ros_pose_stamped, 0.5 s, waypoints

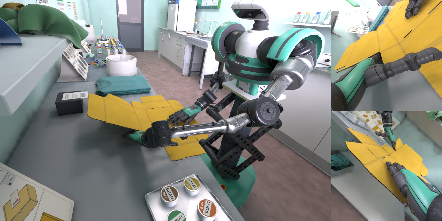R 379 29 730, 34 9 -94, 90 25 35, 32, tips 57 103 75, 27 145 94, 4 156 98, -18 147 95, -40 123 85. L 646 192 768, 22 -7 -97, -11 99 -10, 96, tips 122 -1 32, 27 -143 98, 4 -152 103, -17 -145 98, -39 -121 87. Base. Camera 733 662 1244, -31 -81 -50, -95 32 7
right_pose: {position: {x: 0.3786, y: 0.0287, z: 0.7304}, orientation: {x: 0.596, y: 0.784, z: 0.139, w: 0.109}}
right_gripper: {position: 0.0325}
right_thumb: {thumb_x: 0.0569, thumb_y: 0.1031, thumb_z: 0.0751}
right_index: {index_x: 0.0266, index_y: 0.1453, index_z: 0.0944}
right_middle: {middle_x: 0.0042, middle_y: 0.1558, middle_z: 0.0982}
right_ring: {ring_x: -0.0180, ring_y: 0.1466, ring_z: 0.0952}
right_little: {little_x: -0.0400, little_y: 0.1229, little_z: 0.0854}
left_pose: {position: {x: 0.6464, y: 0.1925, z: 0.7683}, orientation: {x: -0.058, y: 0.991, z: -0.042, w: 0.110}}
left_gripper: {position: 0.0960}
left_thumb: {thumb_x: 0.1220, thumb_y: -0.0008, thumb_z: 0.0316}
left_index: {index_x: 0.0271, index_y: -0.1430, index_z: 0.0980}
left_middle: {middle_x: 0.0044, middle_y: -0.1521, middle_z: 0.1034}
left_ring: {ring_x: -0.0174, ring_y: -0.1446, ring_z: 0.0978}
left_little: {little_x: -0.0392, little_y: -0.1208, little_z: 0.0875}
base: {forward: 0.0000, left: 0.0000, turn_left: 0.000}

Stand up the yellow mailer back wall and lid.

right_pose: {position: {x: 0.3745, y: 0.0258, z: 0.7105}, orientation: {x: 0.600, y: 0.790, z: 0.096, w: 0.077}}
right_gripper: {position: 0.0159}
right_thumb: {thumb_x: 0.0557, thumb_y: 0.1042, thumb_z: 0.0739}
right_index: {index_x: 0.0285, index_y: 0.1318, index_z: 0.1085}
right_middle: {middle_x: 0.0032, middle_y: 0.1408, middle_z: 0.1137}
right_ring: {ring_x: -0.0170, ring_y: 0.1336, ring_z: 0.1082}
right_little: {little_x: -0.0404, little_y: 0.1252, little_z: 0.0818}
left_pose: {position: {x: 0.6376, y: 0.1914, z: 0.8073}, orientation: {x: -0.031, y: 0.992, z: -0.066, w: 0.107}}
left_gripper: {position: 0.0954}
left_thumb: {thumb_x: 0.1217, thumb_y: -0.0007, thumb_z: 0.0317}
left_index: {index_x: 0.0270, index_y: -0.1438, index_z: 0.0972}
left_middle: {middle_x: 0.0041, middle_y: -0.1531, middle_z: 0.1021}
left_ring: {ring_x: -0.0171, ring_y: -0.1452, ring_z: 0.0974}
left_little: {little_x: -0.0393, little_y: -0.1210, little_z: 0.0879}
base: {forward: -0.0001, left: 0.0001, turn_left: 0.000}
